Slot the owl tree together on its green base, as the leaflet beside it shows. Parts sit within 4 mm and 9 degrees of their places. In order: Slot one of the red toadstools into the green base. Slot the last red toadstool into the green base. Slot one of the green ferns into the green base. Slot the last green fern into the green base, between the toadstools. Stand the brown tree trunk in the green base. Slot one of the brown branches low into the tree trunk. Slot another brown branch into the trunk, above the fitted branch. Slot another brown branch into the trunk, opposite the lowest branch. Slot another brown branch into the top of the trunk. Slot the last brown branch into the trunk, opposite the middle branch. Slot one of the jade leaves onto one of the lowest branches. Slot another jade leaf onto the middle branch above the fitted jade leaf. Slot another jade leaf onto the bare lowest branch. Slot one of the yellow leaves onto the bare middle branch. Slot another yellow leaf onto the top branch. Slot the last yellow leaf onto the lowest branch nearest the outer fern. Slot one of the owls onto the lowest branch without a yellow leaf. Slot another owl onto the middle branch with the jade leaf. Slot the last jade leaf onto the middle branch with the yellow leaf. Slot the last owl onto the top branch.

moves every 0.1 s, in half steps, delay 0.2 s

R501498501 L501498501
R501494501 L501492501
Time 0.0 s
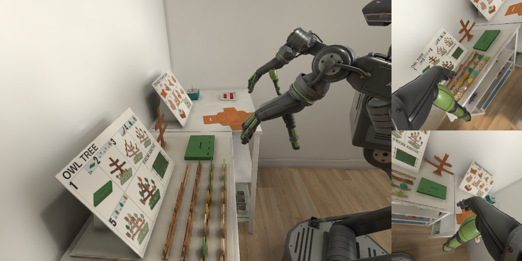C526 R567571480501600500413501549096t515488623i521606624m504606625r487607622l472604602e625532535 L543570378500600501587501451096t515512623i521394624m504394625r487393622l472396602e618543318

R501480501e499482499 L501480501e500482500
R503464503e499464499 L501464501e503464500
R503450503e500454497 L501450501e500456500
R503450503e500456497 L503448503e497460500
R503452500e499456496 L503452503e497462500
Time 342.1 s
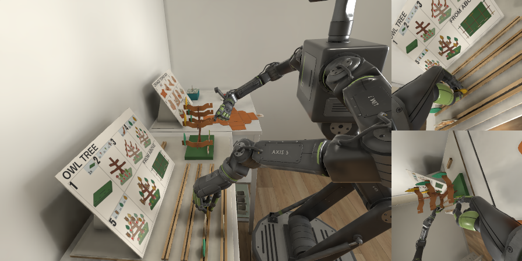C526 R530608519510468406434569470000t533578595i529610621m505540564r490537559l478537555e610573582 L501625379493600493599506488000t515462625i524447626m506447626r490459566l479461560e577550328

Ll501500497
Li499507497r500500497l501500497
hold
L503490500r500500497l500500498
L503480500i499506498r500500497l500500498
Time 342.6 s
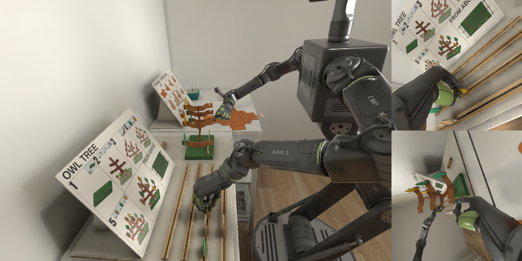C526 R530608519510468406434569470000t533578595i529610621m505540564r490537559l478537555e610573582 L501625379493600493599506488000t515461624i524447625m506448625r490460562l479461556e577550328

L501470499
L500464500r500499497l500499498
L501466501
L503472500
L503482500r499499498l500499498
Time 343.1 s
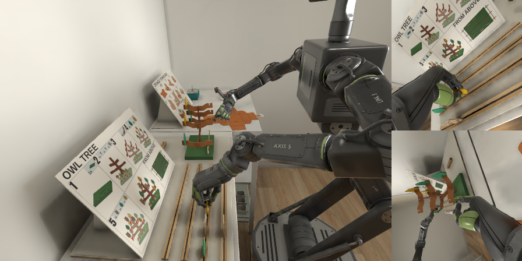C526 R530607519510468406434569470000t533578595i529610621m505540564r490537559l478537555e610573582 L501618379493600493599506488000t515461624i524447625m506448625r491459558l479460553e579548327

L501492501
hold
hold
Lr500498500l500499500
hold
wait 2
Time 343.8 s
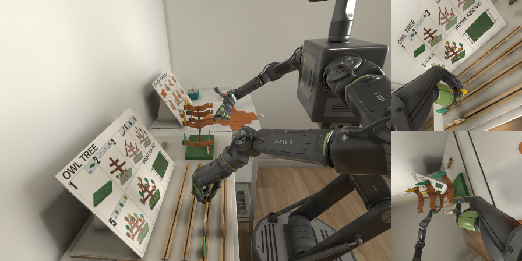C526 R530607519510468406434569470000t533578595i529610621m505540564r490537559l478537555e610573582 L501616379493600493599506488000t515461624i524447625m506448625r490457556l478458551e579547327

L504498499
hold
L503498500
hold
L501494501
R500500497 L504476507
R498502491 L509456519
R496506487499500499500 L519456548
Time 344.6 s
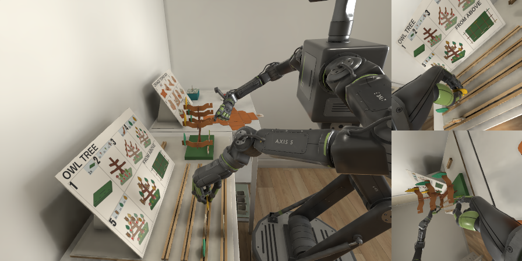C526 R530608519510468406434569470000t533578595i529610621m505540564r490537559l478537555e610574582 L501615379493600493599506488000t515461624i524447625m506448625r490457556l478458551e579547327

R495508486 L528468578
R492506486 L533476595499500501500e444534525
R491502484 L537478599e434534531
R492500486499500501500 L537478599
R495498488 L537480599
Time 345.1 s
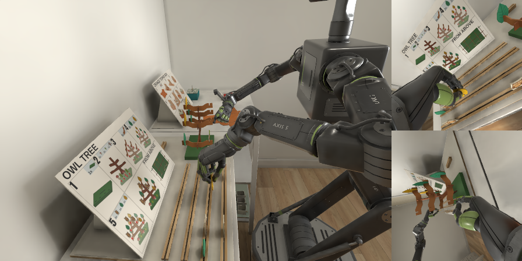C526 R528609516510468406434569469000t533578595i529610621m505540564r490537559l478537555e607576580 L507607397493599492599506488000t515461624i524447625m506448625r490457556l478458551e569552331

R498498491 L537480599
R499496493 L537480599500498500500
R500498497 L538480598
L538482598e416532610
L537480599e420512623
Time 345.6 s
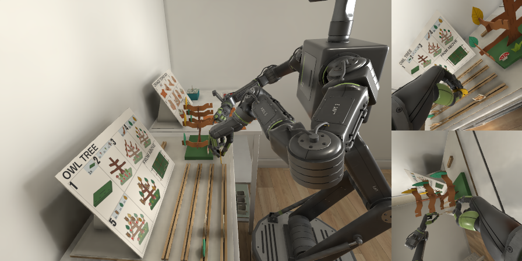C526 R526609513510467406434568469000t533578595i529610621m505540564r490537559l478537555e606577579 L517602424493599492599506489000t515461624i524447625m506448625r490457556l478458551e546565351

L538480601e423484626
L538480598e432458627
L537480596499500501500e444446628
L536482598e458440628
L534482599500498500500e472436626
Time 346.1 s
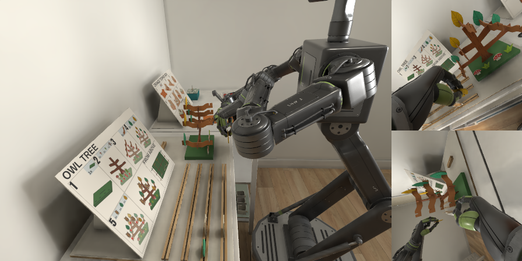C526 R526610513510467406434568469000t533578595i529610621m505540564r490537559l478537555e606577579 L526597451493599492599506489000t515461624i524447625m506448625r490457556l478458551e527560385

L524482600t501488496i498507497e487430618
L513482602e498424608
L496486599e509420592
L478488597e516424580
L461492590500500500500e517462566
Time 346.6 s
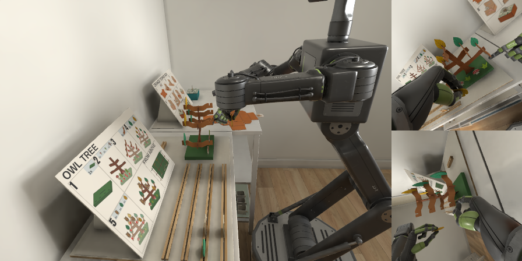C526 R527609514510467406434568469000t533578595i529610621m505540564r490537559l478537555e606577579 L532593479493599491599506490000t515461624i524448625m506448625r490457556l478458551e524540416

L450492584e515502554
L443498574e515510549
L445500564e514514542
L451504553e513530537
L461514544e511540533
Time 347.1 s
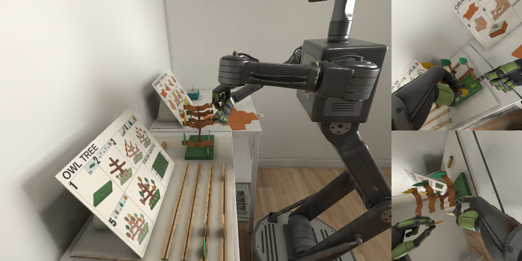C526 R526610514510467406434568469000t533578595i529610621m505540564r490537559l478537555e606577579 L519592502494599490599506491000t515461624i524448625m506448625r490457556l478458551e529537432

L476522524501500501500e508534523
L490520507e504518510
L497516497
L502508496
hold
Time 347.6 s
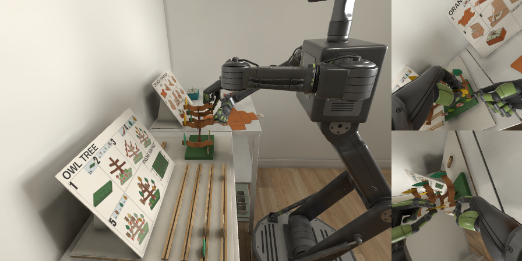C526 R527610514510467406434568469000t533578595i529610621m505540564r490537559l478537555e606577579 L512596510493599491599506491000t515461624i524448625m506448625r490457556l478458551e530543436

hold
hold
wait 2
R502496496 L500498494
hold
R502498496
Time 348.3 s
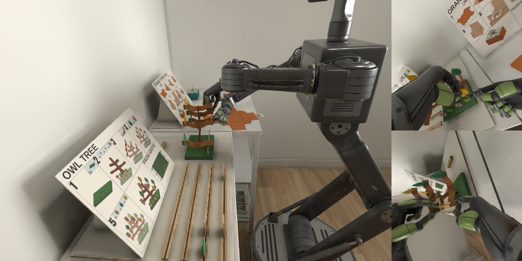C526 R526610514510467406434568469000t533578595i529610621m505540564r490537559l478537555e606577579 L512597510493599491599506491000t515461624i524448625m506448625r490457556l478458551e530543436

hold
hold
R502494496 L500498497498502504500
R502492496 L500498497497504506500e503510506
L501498499497504506500
R500496497 L501500499497504503500e503514506
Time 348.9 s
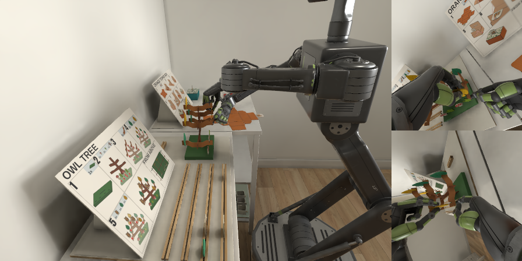C526 R526609513510467406434568469000t533578595i529610621m505540564r490537559l478537555e606577579 L512597510491599490599508490000t515461624i524448625m506448625r490457556l478458551e530544436

L500498497497502503500e503512506
hold
hold
hold
hold
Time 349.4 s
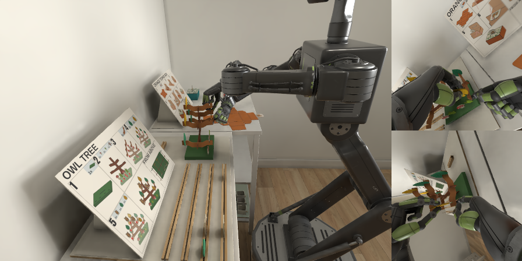C526 R526609513510467406434568469000t533578595i529610621m505540564r490537559l478537555e606577580 L511598510489599488599510488000t515461624i524448625m506448625r490457556l478458551e531546436

L503498497503498500500
L503498497504492499500
L503500497504490499500
hold
L503502497
L503502497500500500500
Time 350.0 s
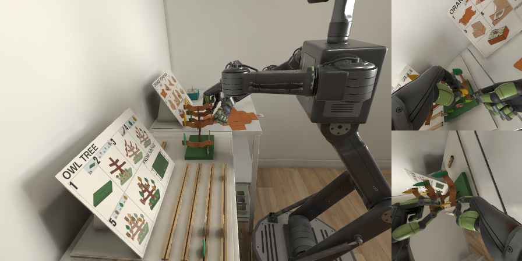C526 R526609513510467406434568469000t533578595i529610621m505540564r490537559l478537555e606577580 L512598510490599490599509493000t515461624i524448625m506448625r490457556l478458551e531547437

L500504497
R503496497 L500506497
L503506497
R501496499 L503506497
R501494499 L503508497
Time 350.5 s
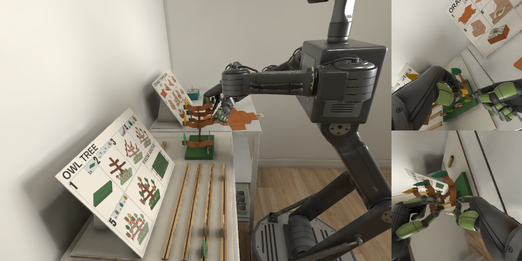C526 R526609513510467406434568469000t533578595i529610621m505540564r490537559l478537555e606577580 L512600510490599490599509493000t515461624i524448625m506448625r490457556l478458551e531548437

L500508497
R500494497 L500508497501500499500
R500494497 L502508496
L502508496
R501494499 L502506496
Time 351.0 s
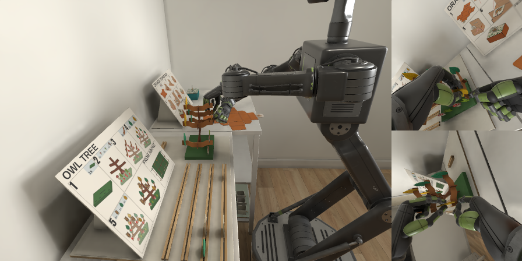C526 R526608513510467406434569469000t533578595i528611621m505540564r490537559l478537555e606577580 L512602510491599490599509493000t515461624i524448625m506448625r490457556l478458551e531549437

Ri502497501 L502506496503500500500
L502504496
Ri502497502 L500504497
L500504497
Ri502496502 L502502496500502500500
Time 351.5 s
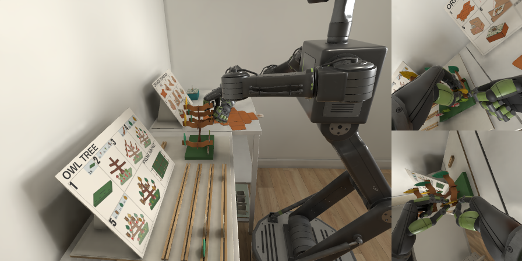C526 R526608513510467406434569469000t533578595i528611621m505540564r490537559l478537555e606576580 L512604510491599491599509493000t515461624i524448625m506448625r490457556l478458551e531550436

R500502497 L502498496
R501506499 L502496496
R504508499 L500494497
R506506500i501497500 L500492497
Ri500500499
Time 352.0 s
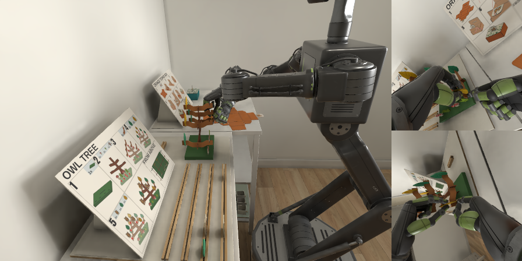C526 R526609513510467406434569469000t533578595i530608622m505540564r490537559l478537555e606577579 L511603510491599491599509492000t515461624i524448625m506448625r490457556l478458551e530550436

Ri499502499
Ri499503499 L503496497
hold
Ri499501500
hold
R501498499
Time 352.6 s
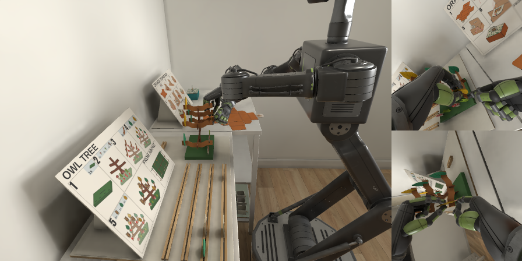C526 R527610513510467406434568469000t533578595i529610622m505540564r490537559l478537555e606577579 L512603510491599491599509492000t515461624i524448625m506448625r490457556l478458551e530550436

hold
R504498502e499490501 Lt501491497i499504498m500505497
R515494516e508484506 Lt500498500i500501500m500501500
R524488529 Lt500502500i500499500m500498500
R537482534503502500500 Lt500504500i500497500m500496500
R543478515503504500500 Lt500507500i500492500m500491500r500501501l500500501
R534482463503508503500 Lt500510500i500489500m500489500r500502503l501502503
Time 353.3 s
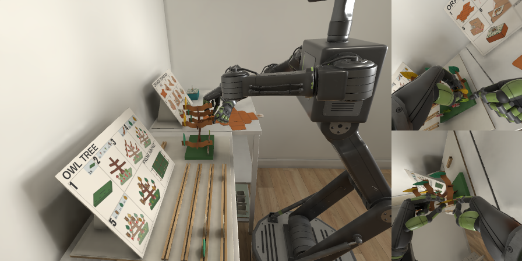C526 R530609518510467406434569469000t533578595i529610622m505540564r490537559l478537555e611573582 L511603510491599491599509492001t515463624i524446625m506447626r490457556l478458551e530549436

R522490417503510503500 L500490497t500506500m500492500r500504505l501503504
R511492397503510503500 L499474496i500496500r500502506l500501504
R506494397504510502500 L500456494r500501504l500501502
R499496398503508500500 L504446496r500501503l500500502
R493498398501508501500 L510440488r500500502
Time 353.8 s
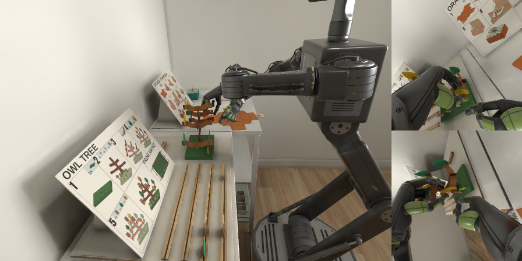C526 R536606503503470405431568476000t533578595i529610622m505540564r490537559l478537555e615574582 L511599509491599491599509492020t515471624i524436625m506436625r490460562l478460555e530547435

R486498399501506501500 L525436468r500500502l500500502
R482498400503506500500 L538438446501500499500e486440461
R479498400503506500500 L543444428503500500500r500500502l500500502e485420446
R478500409 L543454417503500500500e490414436
R476506427501502501500 L535476408503500497500l501500501e493430428
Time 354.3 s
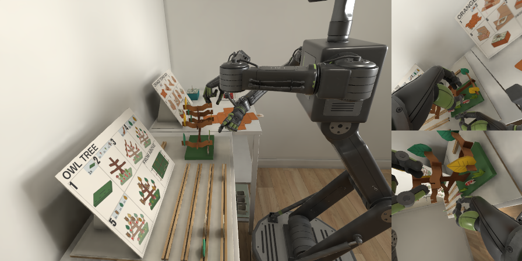C526 R533606476497471404429568482000t533578595i529610622m505540564r490537559l478537555e602583575 L517584502490599493599509492020t515471624i524436625m506436625r490460565l478460558e527534427

R477510445 L522496406e495444421
R479512462 L511510411500502497500e493474419
R485508475 L505520417501502499500l500501501e492500420
R495504488501502499500 L499530416503502497500e494516416
L494536413e497522408
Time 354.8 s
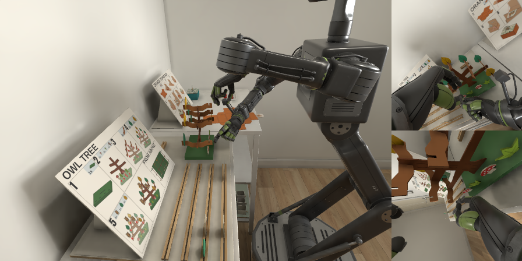C526 R526608460496472404428567483000t533578595i529610622m505540564r490537559l478537555e592588566 L523581479491599495599509491020t515471624i524436625m506436625r490460566l479460559e525523406

R501498499 L492538409501500499500e503526402
L493540406503500497500e511528394
L491542405503502497500e522530390
L491542405e530540388
L493542406501502499500
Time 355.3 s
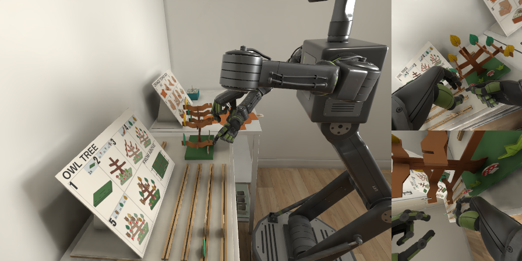C526 R526609460495472404428568484000t533578595i529610622m505540564r490537559l478537555e591588566 L521591455493600498599507490020t515471624i524436625m506436625r490460566l478461560e527530379

L493542406503502497500
L492540409
L492540418503500500500
L494540437503500500500
L498540456
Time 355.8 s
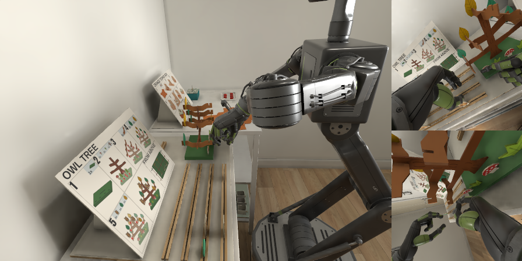C526 R526609459495473404428568484000t533578595i529610622m505540564r490537559l478537555e591588566 L519603430494600501599506489020t515471624i524436625m506436625r490460566l478461560e543540350

L499534479e516512482
L500526494500500500500e502502496
Le497500500
L501502501
L503498500
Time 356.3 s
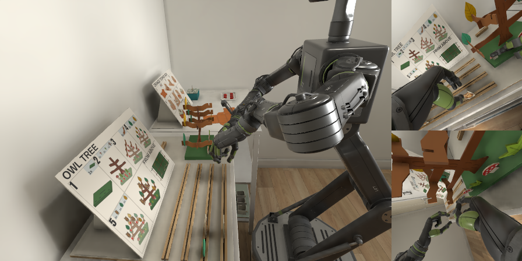C526 R526609459495472404428568484000t533578595i529610622m505540564r490537559l478537555e591588566 L518613422494600502599506489020t515471624i524436625m506436625r490460566l478461560e548543345

hold
hold
hold
R503498503 L501498504
R501498504
hold
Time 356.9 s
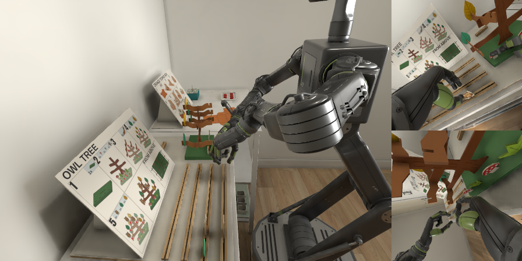C526 R526609459495472404428568484000t533578595i529610622m505540564r490537559l478537555e591588566 L518613422494600502599506489020t515471624i524436625m506436625r490460566l478461560e548543345

L501496501
hold
L501498501
L503510500
L503526500499502499500
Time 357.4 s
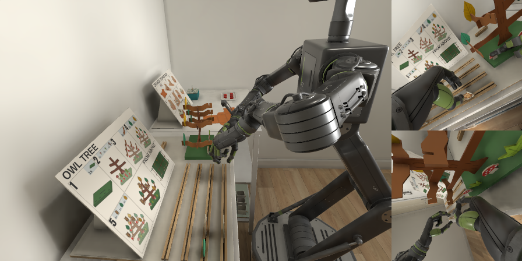C526 R525609460495472404428568484000t533578595i529610622m505540564r490537559l478537555e591588567 L518612422494600502599506489020t515471624i524436625m506436625r490460566l478461560e547543345

L501536501
L503538500
L503532500
L503522500
L501512501
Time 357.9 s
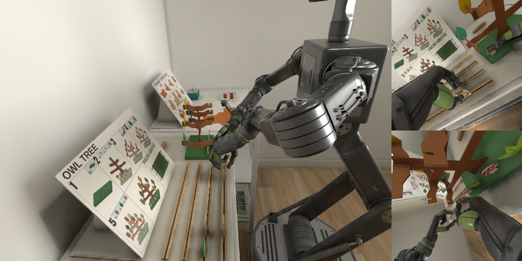C526 R525609460495472404428568484000t533578595i529610622m505540564r490537559l478537555e591588567 L518621422495600501599505488020t515471624i524436625m506436625r490460566l478461560e546548347

hold
hold
Lt500499500i500502500m500502500
Lt500496500i500504500m500505500
Li500505500
L503498500t500496500i500505500m500505500
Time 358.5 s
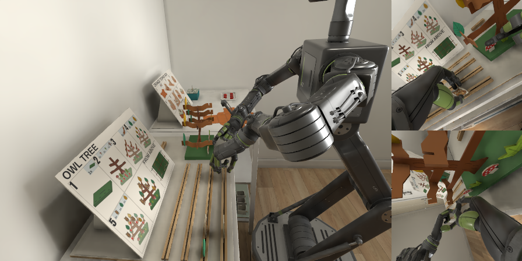C526 R525609460495472404428568484000t533578595i529610622m505540564r490537559l478537555e591588567 L518623422495600501599505488019t515471624i524437625m506437625r490460566l478461560e546549347

Lt500497500i500505500m500505500
Lt500497500i499505500m500505500
Lt500497500i499505500m500505500
Lt500496500i500505500m500505500
Li500504500m500504500
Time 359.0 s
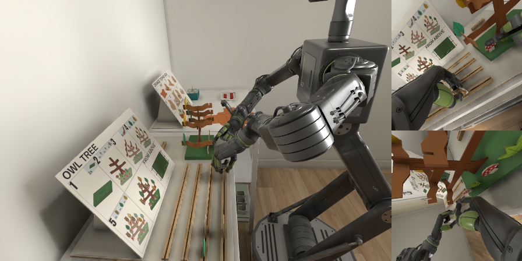C526 R526609460495472404428568484000t533578595i529610622m505540564r490537559l478537555e591588567 L518623422495600501599505488006t515465624i524445625m506445626r490460566l478461560e546549347

Lt500496501i500503500
Lt500497499i499502499m500502499
Lt501491497i499504498m500504497r500499498l501499498
Lt501486494i498506497m499507496r500500497
Ll501499497
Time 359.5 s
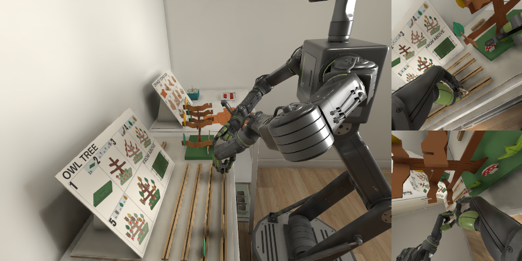C526 R526609460495472404428568484000t533578595i529610622m505540564r490537559l478537555e591588567 L518623422495600501599505488000t515463625i524448626m506448626r490460566l478461560e546549347

Lt501486495i498507497m499507497r500500497l501500497
L501490501r500500497
L503478500r500500497l500500498
L503468500r500500497l500500498
L503464500e503478494
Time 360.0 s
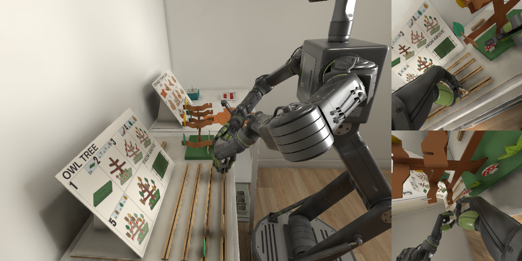C526 R525609460495472404428568484000t533578595i529610622m505540564r490537559l478537555e591588567 L518622422495600501599505488000t515462624i523449625m506449625r490460562l479461556e546548347

L501466501r500499497l500499498
L500474500
L503484500
R503498500 L503492500r499499498l500499498
hold
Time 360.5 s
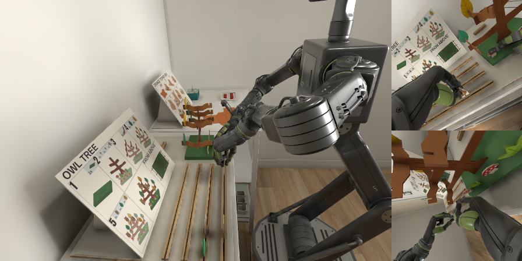C526 R525609460495472404428568484000t533578595i529610622m505540564r490537559l478537555e592588566 L518615422495600501599505488000t515462624i523449625m506449625r491459558l479459553e547544345

hold
R500500497 L501478504r500498499
R498502491499498501500 L497456511
R496502487 L487444531503500500500
R494502484499500501500 L479444554e460466545
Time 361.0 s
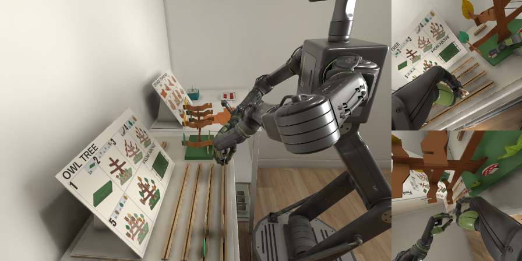C526 R525609459496472404428568484000t533578595i529610622m505540564r490537559l478537555e591588566 L518611423495600501599505488000t515462624i523449625m506449625r490458556l478459551e547542345

R491502484 L472444570501500499500
R492502486 L469446575503500497500
R493498487 L470448574504500499500
R495498488 L473454568504500499500
R498496491 L478468559
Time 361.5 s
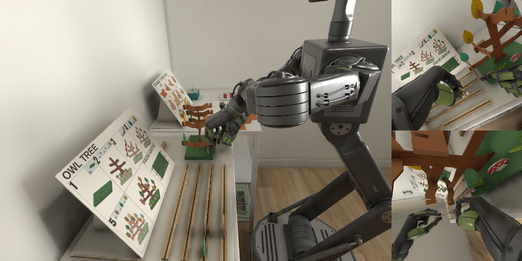C526 R523610455496471404428567483000t533578595i529610622m505540564r490537559l478537555e588591562 L511597439496600504599504488000t515462624i523449625m506449625r490457556l478459551e536534360

R497498494 L482484549503500500500e478486544
L490500528
R501498499 L498512510
L503512500
L501508499
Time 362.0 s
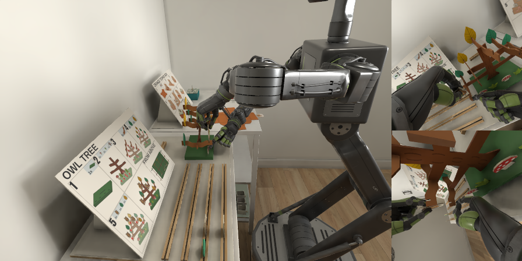C526 R522610453496471404428567483000t533578595i529610622m505540564r490537559l478537555e587591561 L505592451497600506599504488000t515462624i523449625m506449625r490457556l478459551e531532369

hold
hold
L503498500
hold
hold
hold
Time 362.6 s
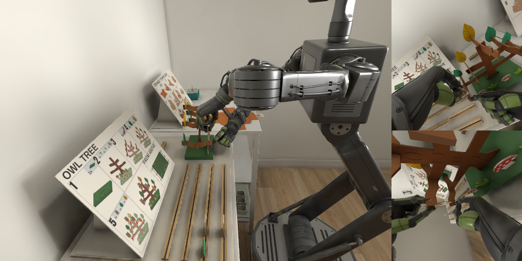C526 R522610453496471404428567483000t533578595i529610622m505540564r490537559l478537555e587591561 L505594451497600506599504488000t515462624i523449625m506449625r490457556l478459551e531533369

hold
R503494500 L503500500500502500500
R503492500 L504504502
L504504502
L504504502
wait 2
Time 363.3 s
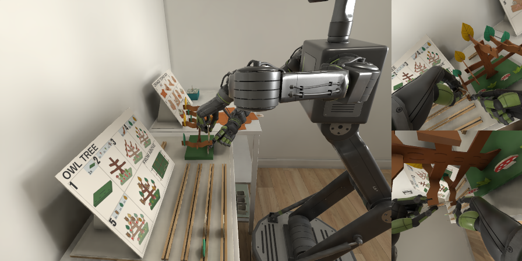C526 R522609453496471404428567483000t533578595i529610622m505540564r490537559l478537555e586590561 L506595451497600506599504487000t515462624i523449625m506449625r490457556l478459551e531533370

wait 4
L501500499
L500502500499502499500
L500504500
L503504500500500500500
L503506500
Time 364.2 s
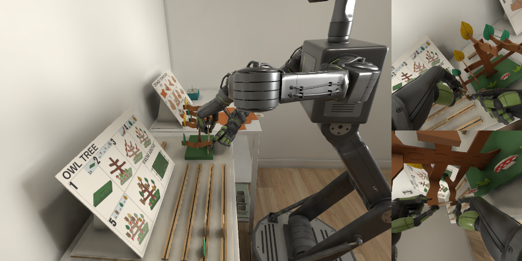C526 R522609453496471404428567483000t533578595i529610622m505540564r490537559l478537555e586590561 L505596451498600506599503486000t515462624i523449625m506449625r490457556l478459551e531534370

R500496500 L503506500
L503506500
R503494500 L503508500
R503494500499498501500 L503508500
Ri501499500 L501508501499500501500
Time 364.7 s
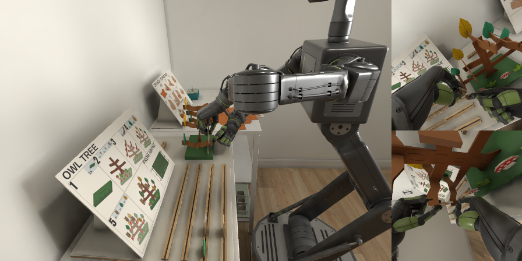C526 R522609453496471404428567483000t533578595i528611621m505540564r490537559l478537555e586590562 L506598451498600506599503487000t515462624i523449625m506449625r490457556l478459551e530535370

R503496500500500500500i501499500 L503508503497500503500
L504508504497498503500
L506506503496498501500
R501496501 L504506502
Ri501498501 L501504501499500501500t500486495i499506498
